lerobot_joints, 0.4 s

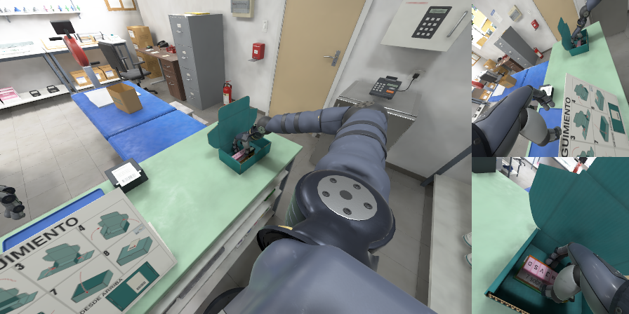R joints 88 91 -113 93 84 -28 13, 472 -542 52, 1 7 -100, 100 -10 0, 40, tips 15 19 124, 23 74 126, 6 74 125, -10 40 64, -21 39 58. L joints 103 51 -81 111 103 -68 3, 483 113 331, 0 0 -100, -50 86 0, 42, tips 15 -18 124, 24 -75 125, 7 -75 125, -10 -41 66, -21 -39 60. Torso joints 747. Base. Head -50 44. Camera 103 -63 602, 46 -55 -70, -77 -64 0
{"right_j1.pos": 87.5, "right_j2.pos": 90.5, "right_j3.pos": -113.0, "right_j4.pos": 93.4, "right_j5.pos": 83.8, "right_j6.pos": -27.6, "right_j7.pos": 13.3, "right_grip.pos": 41, "right_thumb_x.pos": 14.6, "right_thumb_y.pos": 19.1, "right_thumb_z.pos": 124.4, "right_index_x.pos": 23.5, "right_index_y.pos": 73.7, "right_index_z.pos": 125.7, "right_middle_x.pos": 6.5, "right_middle_y.pos": 74.1, "right_middle_z.pos": 125.3, "right_ring_x.pos": -10.0, "right_ring_y.pos": 40.0, "right_ring_z.pos": 64.2, "right_little_x.pos": -21.4, "right_little_y.pos": 38.7, "right_little_z.pos": 58.3, "left_j1.pos": 103.3, "left_j2.pos": 50.6, "left_j3.pos": -81.1, "left_j4.pos": 110.6, "left_j5.pos": 103.1, "left_j6.pos": -67.7, "left_j7.pos": 2.9, "left_grip.pos": 43, "left_thumb_x.pos": 15.1, "left_thumb_y.pos": -18.3, "left_thumb_z.pos": 124.2, "left_index_x.pos": 23.7, "left_index_y.pos": -74.6, "left_index_z.pos": 125.4, "left_middle_x.pos": 6.5, "left_middle_y.pos": -75.3, "left_middle_z.pos": 125.2, "left_ring_x.pos": -9.5, "left_ring_y.pos": -40.7, "left_ring_z.pos": 66.1, "left_little_x.pos": -20.9, "left_little_y.pos": -39.4, "left_little_z.pos": 59.6, "t1.pos": 747.2, "forward.pos": 0.0, "left.pos": 0.0, "turn_left.pos": 0.0, "pan.pos": -49.9, "tilt.pos": 44.1}

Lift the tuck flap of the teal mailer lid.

{"right_j1.pos": 91.0, "right_j2.pos": 94.8, "right_j3.pos": -106.5, "right_j4.pos": 98.5, "right_j5.pos": 84.2, "right_j6.pos": -37.5, "right_j7.pos": 11.8, "right_grip.pos": 42, "right_thumb_x.pos": 14.8, "right_thumb_y.pos": 18.5, "right_thumb_z.pos": 124.5, "right_index_x.pos": 23.5, "right_index_y.pos": 73.8, "right_index_z.pos": 125.7, "right_middle_x.pos": 6.4, "right_middle_y.pos": 74.1, "right_middle_z.pos": 125.6, "right_ring_x.pos": -10.0, "right_ring_y.pos": 40.0, "right_ring_z.pos": 66.2, "right_little_x.pos": -21.0, "right_little_y.pos": 38.5, "right_little_z.pos": 59.2, "left_j1.pos": 103.3, "left_j2.pos": 50.7, "left_j3.pos": -81.1, "left_j4.pos": 110.7, "left_j5.pos": 103.1, "left_j6.pos": -67.7, "left_j7.pos": 2.9, "left_grip.pos": 44, "left_thumb_x.pos": 15.1, "left_thumb_y.pos": -18.0, "left_thumb_z.pos": 124.7, "left_index_x.pos": 23.7, "left_index_y.pos": -74.5, "left_index_z.pos": 125.4, "left_middle_x.pos": 6.5, "left_middle_y.pos": -75.2, "left_middle_z.pos": 125.9, "left_ring_x.pos": -9.5, "left_ring_y.pos": -40.7, "left_ring_z.pos": 66.1, "left_little_x.pos": -21.6, "left_little_y.pos": -39.4, "left_little_z.pos": 59.0, "t1.pos": 747.2, "forward.pos": 0.0, "left.pos": 0.0, "turn_left.pos": 0.0, "pan.pos": -49.9, "tilt.pos": 44.1}
